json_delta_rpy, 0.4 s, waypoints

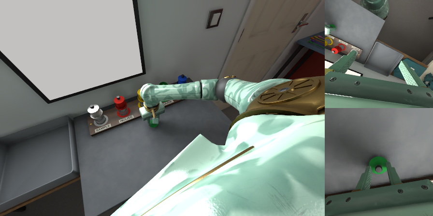R 409 -264 27, 0 1 -100, 25 97 1, 37. L 385 148 470, 0 0 -100, 0 100 0, 110. Base. Head -41 52. Camera 92 -50 631, 46 -41 -79, -66 -75 0

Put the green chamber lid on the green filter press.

{"right": {"position": {"x": 0.4, "y": -0.1, "z": -0.5}, "grip": 0.09}, "left": {"position": {"x": 0.2, "y": 0.1, "z": -0.1}}, "base": {"forward": -0.1, "left": 0.0, "turn_left": 0.0}, "head": {"pan": 0.2, "tilt": 0.0}}
